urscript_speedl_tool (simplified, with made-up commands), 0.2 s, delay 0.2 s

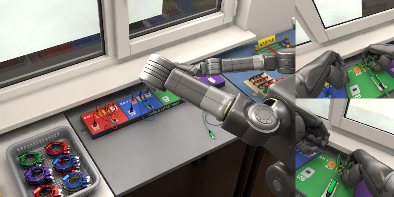R 125 1122 1369, -46 89 -3, -58 -27 77, 0, tips 18 36 106, 19 53 108, 7 43 64, -10 40 57, -21 40 52. L 51 1081 1310, 30 89 33, 50 16 -85, 6, tips 17 -32 107, 18 -62 108, 6 -44 74, -10 -40 66, -22 -39 60. Base. Camera 1160, 0 67 75, 100 0 0

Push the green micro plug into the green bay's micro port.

right: speedl(in_tool([-0.060, -0.003, -0.024, 0.24, -0.31, 0.59]), a=5)
right: rq_move(255)
right: set_thumb([0.002, 0.017, -0.017])
right: set_index([0.004, -0.015, -0.017])
right: set_middle([0.000, 0.000, 0.000])
right: set_ring([-0.002, 0.003, -0.005])
right: set_little([0.000, 0.000, 0.000])
left: speedl(in_tool([0.000, 0.000, 0.000, 0.00, 0.00, 0.00]), a=5)
left: rq_move(240)
left: set_thumb([0.000, 0.000, 0.000])
left: set_index([0.000, 0.000, 0.000])
left: set_middle([0.000, 0.000, 0.000])
left: set_ring([0.000, 0.000, 0.000])
left: set_little([0.000, 0.000, 0.000])
set_base([0.000, 0.000, 0.00])
